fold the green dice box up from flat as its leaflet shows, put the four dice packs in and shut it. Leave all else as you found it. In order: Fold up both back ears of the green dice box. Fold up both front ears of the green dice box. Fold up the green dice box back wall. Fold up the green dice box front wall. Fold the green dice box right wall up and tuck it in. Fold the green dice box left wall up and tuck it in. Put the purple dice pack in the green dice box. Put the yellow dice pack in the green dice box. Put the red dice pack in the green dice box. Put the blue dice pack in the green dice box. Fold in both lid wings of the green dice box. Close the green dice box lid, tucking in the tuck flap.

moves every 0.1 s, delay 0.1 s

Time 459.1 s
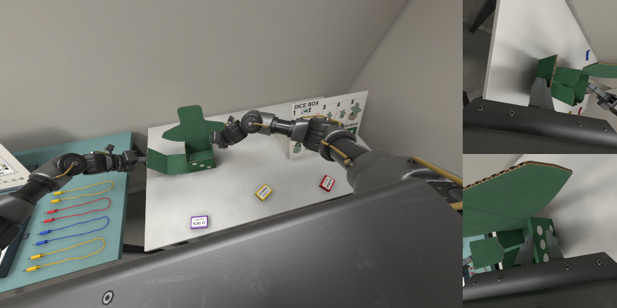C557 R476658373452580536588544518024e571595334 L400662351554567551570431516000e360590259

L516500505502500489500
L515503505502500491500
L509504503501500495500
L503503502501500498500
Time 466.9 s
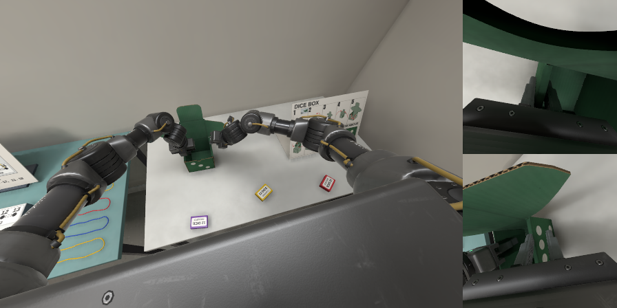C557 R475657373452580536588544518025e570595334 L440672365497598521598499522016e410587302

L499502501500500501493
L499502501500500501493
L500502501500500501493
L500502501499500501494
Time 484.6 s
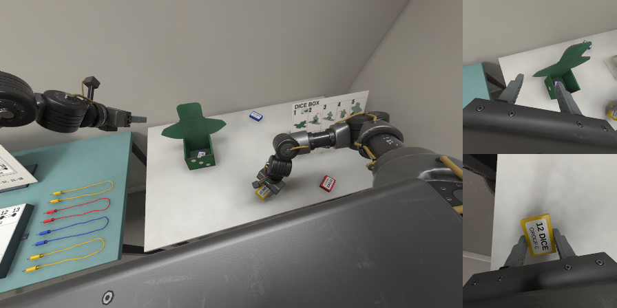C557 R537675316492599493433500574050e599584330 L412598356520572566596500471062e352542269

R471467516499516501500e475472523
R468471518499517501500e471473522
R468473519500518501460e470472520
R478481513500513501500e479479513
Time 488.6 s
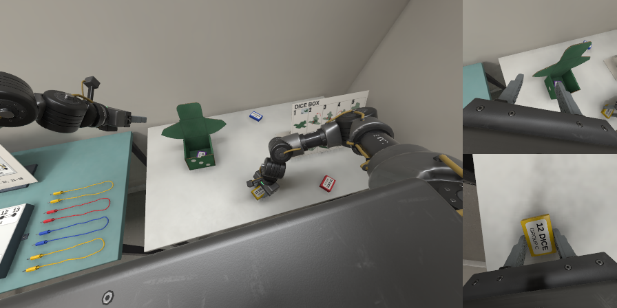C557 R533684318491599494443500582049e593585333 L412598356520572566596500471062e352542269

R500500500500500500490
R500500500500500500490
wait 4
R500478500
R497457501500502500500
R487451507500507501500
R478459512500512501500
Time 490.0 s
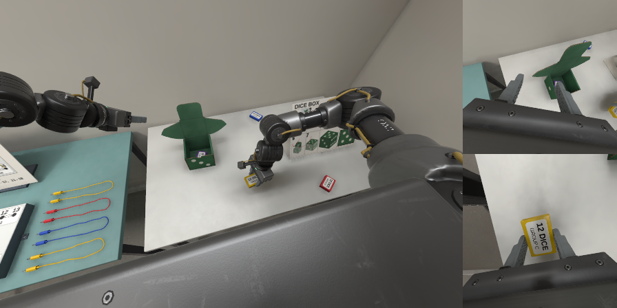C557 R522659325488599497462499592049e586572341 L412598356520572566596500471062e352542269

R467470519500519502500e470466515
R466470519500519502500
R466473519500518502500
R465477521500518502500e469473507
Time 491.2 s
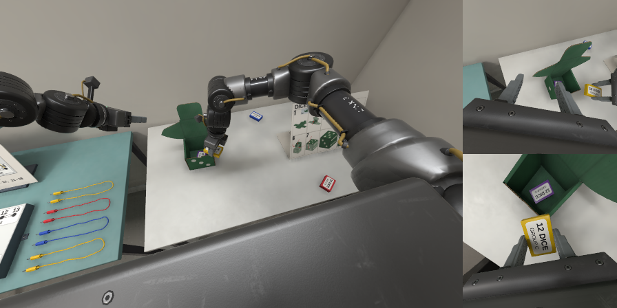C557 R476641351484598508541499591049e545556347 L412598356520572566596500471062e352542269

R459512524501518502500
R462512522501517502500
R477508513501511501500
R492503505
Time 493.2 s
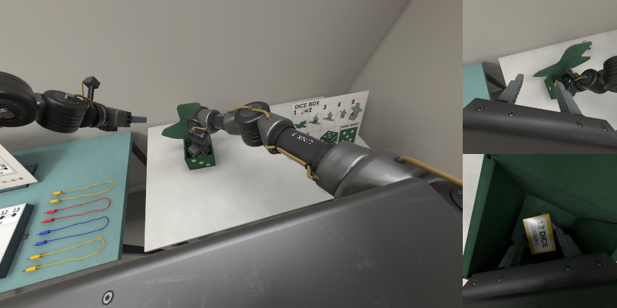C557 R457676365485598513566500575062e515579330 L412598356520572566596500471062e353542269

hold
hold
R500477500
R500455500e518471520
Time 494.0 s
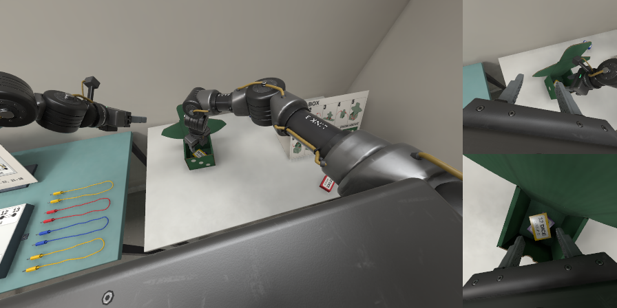C557 R457654366484598514566500575062e521566338 L412598356520572566596500471062e352542269

R531493493499491499500
R545501490499487499500
R553506488499485499500
R555507487500485499500
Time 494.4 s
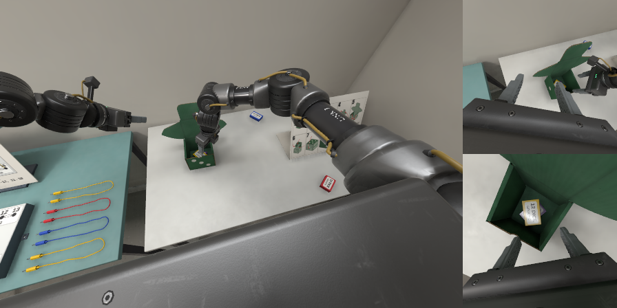C557 R472652362484598512554499584076e537563344 L412598356520572566596500471062e353542269

R554507487500485499500e553496507
R553506487500484499500e552497503
R553506488499484499500e551498500
R553507487499485498500
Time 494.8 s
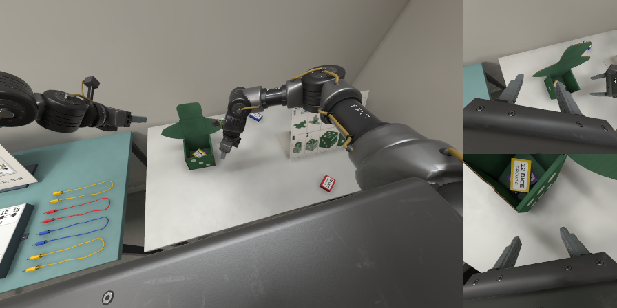C557 R494654357483598508534498594076e560563347 L412598356520572566596500471062e352542269

R554507487500485498500
R554506488500485499500
R554507488499485499500
R554507487499485499500e546494487
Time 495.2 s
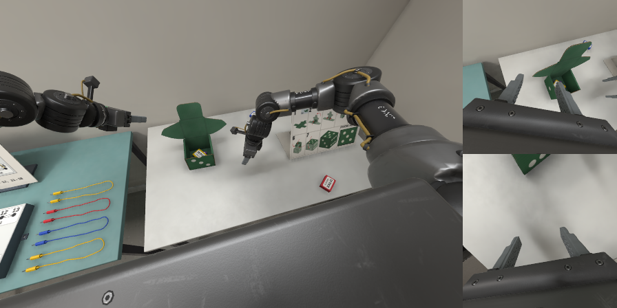C557 R517657352483598505512498599076e580562344 L412598356520572566596500471062e352542269

R553506487500485499500e544493485
R553506488500485499500
R553507488500485499500
R554507488500484499500
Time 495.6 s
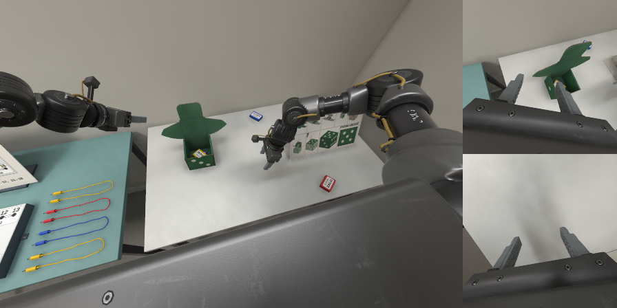C557 R539660347484599501490498599076e600560338 L412598356520572566596500471062e352542269

R553506487500484499500
R554506488500485498500
R553506488500485498500
R553506488500485499500e530492475
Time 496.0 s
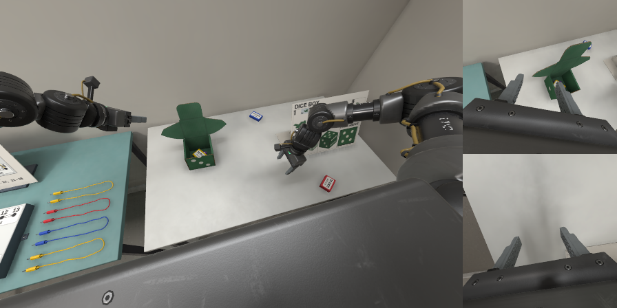C557 R562663342486599497468498595076e617559328 L412598356520572566596500471062e352542269

R553506488500485499500
R553506488500485499500
R554507487500485499500
R554507487500484499500
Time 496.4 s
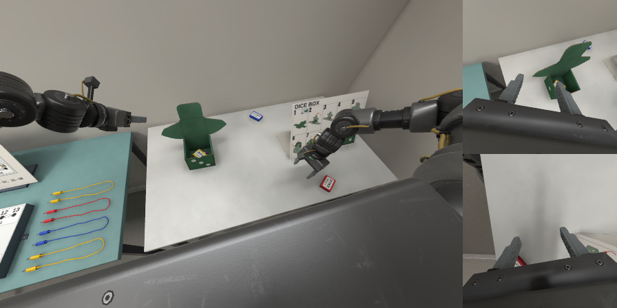C557 R584665336488599495448499585076e630556316 L412598356520572566596500471062e352542269

R554506488500484498500
R554506488500485498500
R553507487500485499500
R549506488501486499500
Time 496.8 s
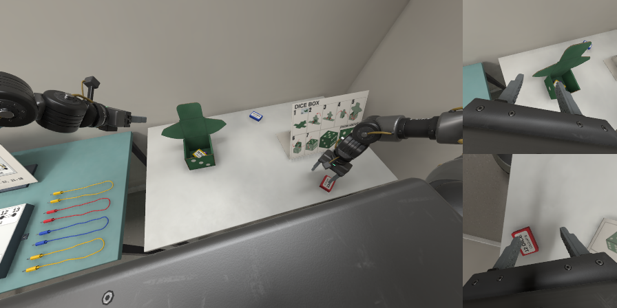C557 R607668331492599492430500571076e639554305 L412598356520572566596500471062e352542269

R531503492501491499500
R511501498
hold
hold
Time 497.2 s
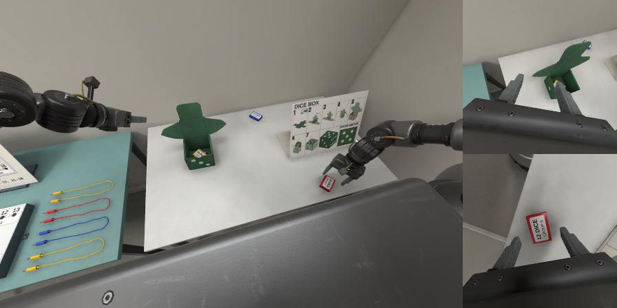C557 R618670329493599492422499563076e642554299 L412598356520572566596500471062e352542269

R499499500
R501509499
R503525498
R503534498
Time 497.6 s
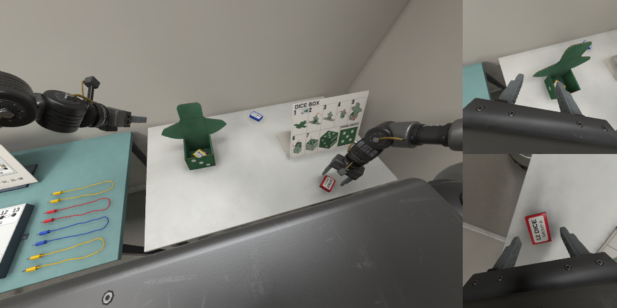C557 R618672329493599492423500563076e642554300 L412598356520572566596500471062e352542269

R501530500
R500520500
hold
R500501499500500500500
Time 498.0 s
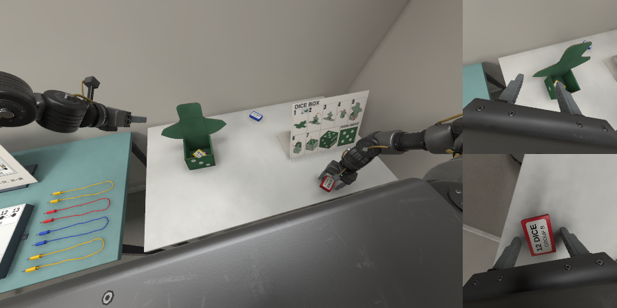C557 R618683328493599492423500563076e638560304 L412598356520572566596500471062e352542268

hold
R500500500500500500460
R500500501500500500460
R499500501500500500460
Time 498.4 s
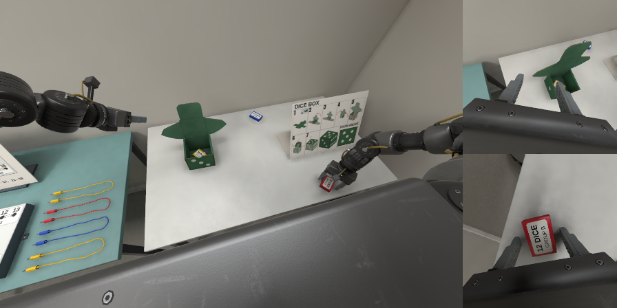C557 R618683328493599492423500563068e638561305 L412598356520572566596500471062e352542269

R499500500500500500460
R500500499500500500460
R500500499500500500490
R500500500500500500490
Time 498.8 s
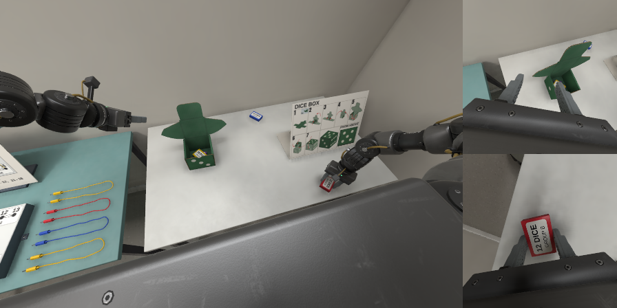C557 R618683328493599492423500563049e638561305 L412598356520572566596500471062e352542269

R500500500500500500490
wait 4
R499478500
R497459501500501500500
R487459503500505500500
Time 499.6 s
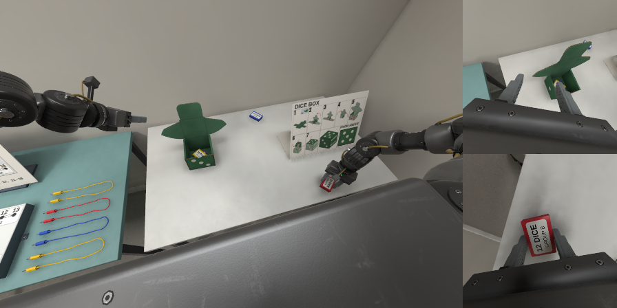C557 R618680328493599492423500563049e639559303 L412598356520572566596500471062e352542268

R474471505500510501500
R462481510500515501500
R454486513500518501500
R450488514500519501500
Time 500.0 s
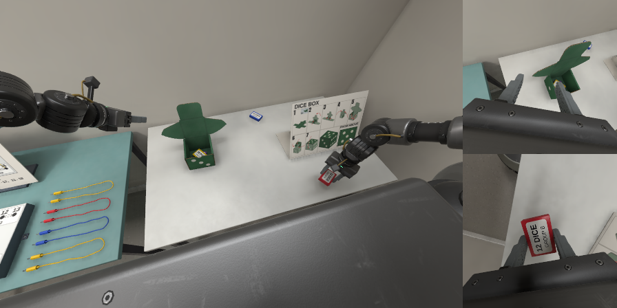C557 R609667331492599493432499573049e641554301 L412598356520572566596500471062e352542269

R450487512500520501500
R451487511500520501500e483501524
R451487512500519502500e480501526
R452488512500519502500e480501525
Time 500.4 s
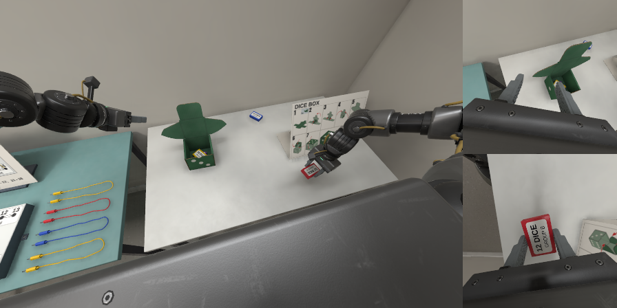C557 R588662336489599497455498589049e635555310 L412598356520572566596500471062e352542268

R452488512500519502500e477501526
R451487513500519501500e474503527
R450487513500520501500e470501529
R451488511500520501500
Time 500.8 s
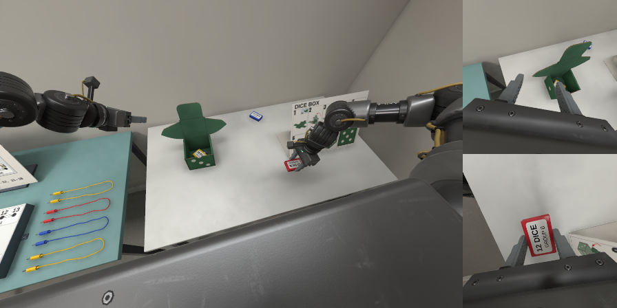C557 R568657341486599500481497598049e625556321 L412598356520572566596500471062e352542269

R452487512500519501500
R452487512500519501500
R452488512500520501500
R451488513501520501500
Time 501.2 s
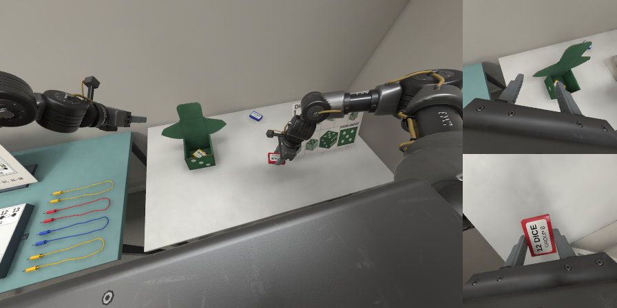C557 R547651346486599504510497599049e611556333 L412598356520572566596500471062e352542269

R451487513501519502500
R451487512500519502500
R452487512500519501500e453495518
R452488511501519501500e450494516
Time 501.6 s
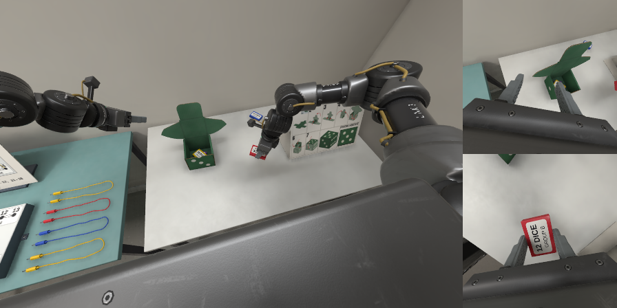C557 R527646352485599509538497593049e593556342 L412598356520572566596500471062e352542269

R451488511501520501500e449495513
R451490511500520501500e449497510
R451491512500519501500e448496507
R451495510501519501500
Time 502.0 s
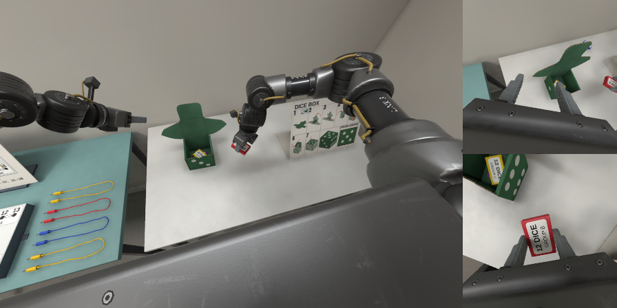C557 R506642357488598513562498578049e572554347 L412598356520572566596500471062e352542269

R450498509501520502500
R451503508501520501500
R451506507501519501500
R450509506501519501500
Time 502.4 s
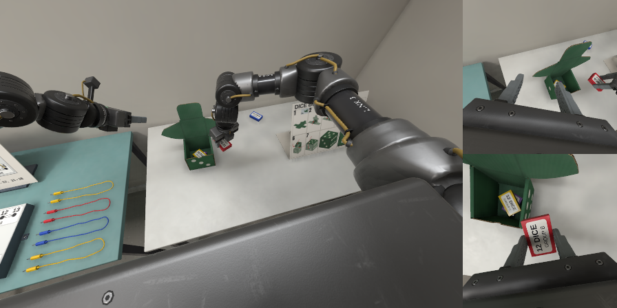C557 R485641361490598517582498557049e549556348 L412598356520572566596500471062e352542269

R450511506501519502500
R451512506501519502500
R455511506501518501500
R471507503501511501500
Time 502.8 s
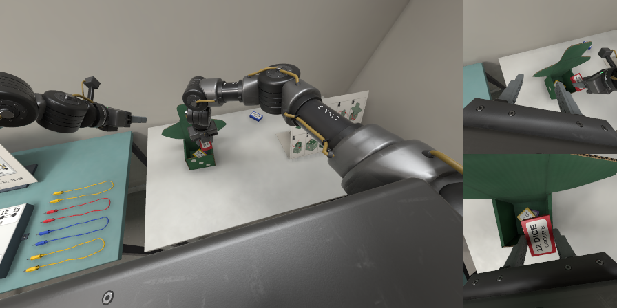C557 R464646363494598519595500532049e525560341 L412598356520572566596500471062e353542269

hold
hold
hold
R502500501500500500500
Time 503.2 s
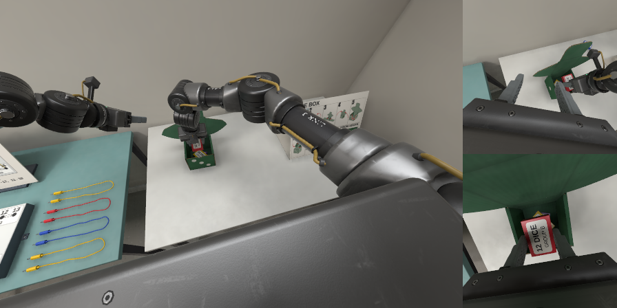C557 R457647364495598521597500522049e517562337 L412598356520572566596500471062e353542269

R500500500
hold
hold
R499518506e492508494
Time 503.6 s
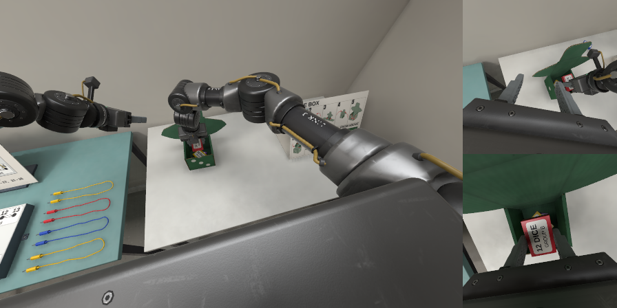C557 R457647364495598521598500522049e516562336 L412598356520572566596500471062e353542269

R498537511e484519487
R499549508e483529483
R499548503e484530482
R499538500
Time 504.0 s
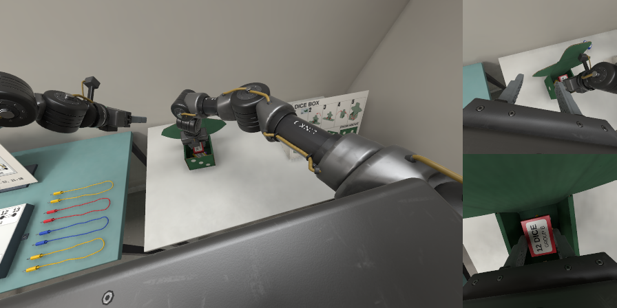C557 R456660367496598520598500522049e511568332 L412598356520572566596500471062e352542269

R499526500501500500513
R500513500
hold
hold
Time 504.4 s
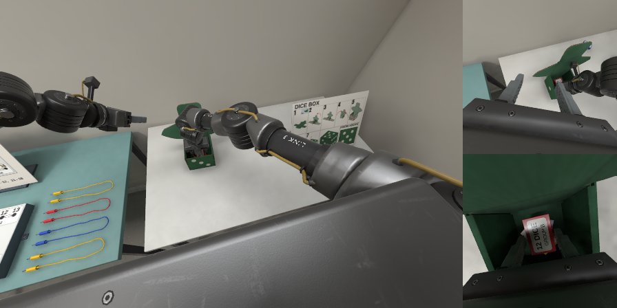C557 R456672367496598520598500522062e506576325 L412598356520572566596500471062e353542269

hold
hold
hold
hold
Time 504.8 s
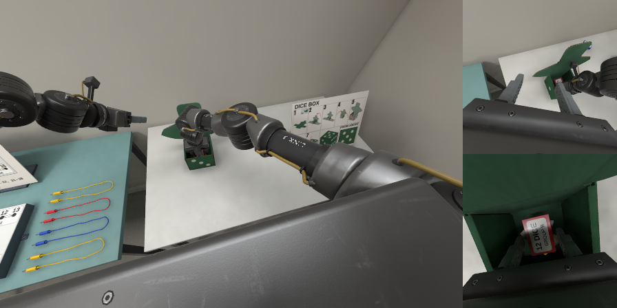C557 R456672367496598521598500522062e506576325 L412598356520572566596500471062e352542269

R501478500
R501457500500500500514
R503447501
R508451500
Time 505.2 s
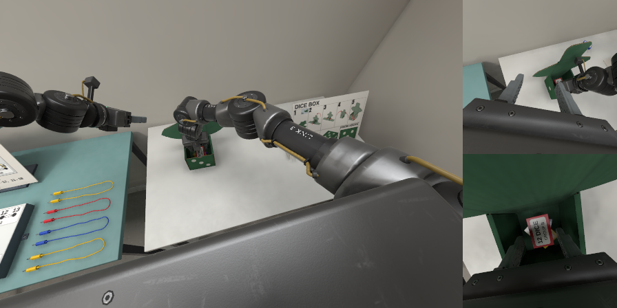C557 R456661367495598521598500522062e510571330 L412598356520572566596500471062e353542269

R521459500501498501500e535472526
R534468499502497501500e550478527
R545474499502496501500e555485524
R548476500503496501500e558485520
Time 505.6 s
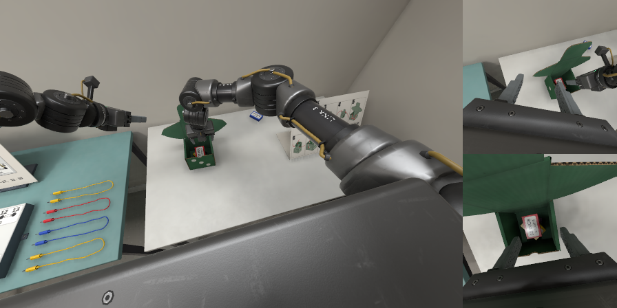C557 R466645367494597523597500525076e525560341 L412598356520572566596500471062e353542269

R549477500503496501500
R549476500503496501500e556480512
R548476500503496501500e553475508
R549477498503496501500e553475504
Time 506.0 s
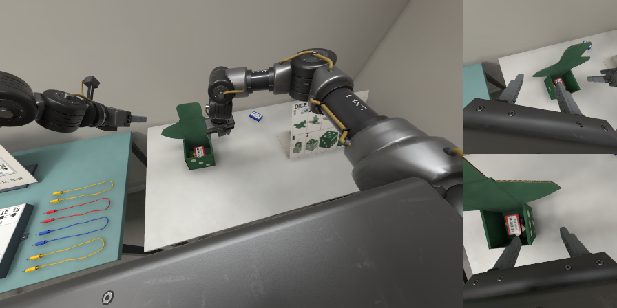C557 R486635367490595528595501531076e548553348 L412598356520572566596500471062e352542268

R550476498503496501500
R550476499503496501500
R550477500503496501500
R549477500503496501500e554480489
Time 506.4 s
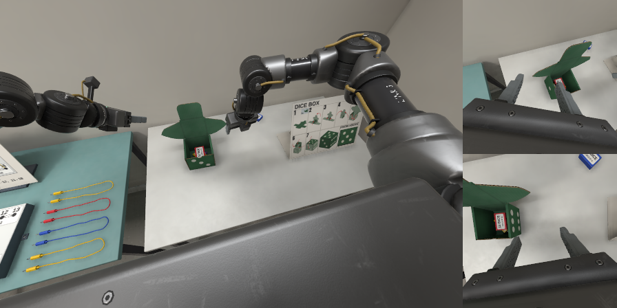C557 R506625367486594532593501536076e571545348 L412598356520572566596500471062e352542269

R548476500504496502500e556474484
R547476499503496502500e555479480
R548476498503496501500
R548476499503496501500
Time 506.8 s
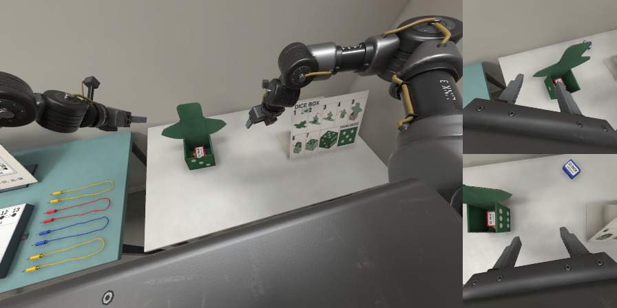C557 R526615367482592536591502542076e595536342 L412598356520572566596500471062e352542269

R548477500503496501500
R548477500503496501500
R548477500504496501500
R547477499504496501500
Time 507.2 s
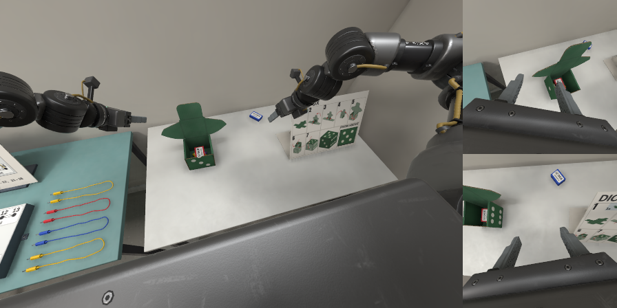C557 R547605367478589539588501548076e617534328 L412598356520572566596500471062e352542268

R547476499504496501500
R544478499503497502500
R528486500502498501500
hold
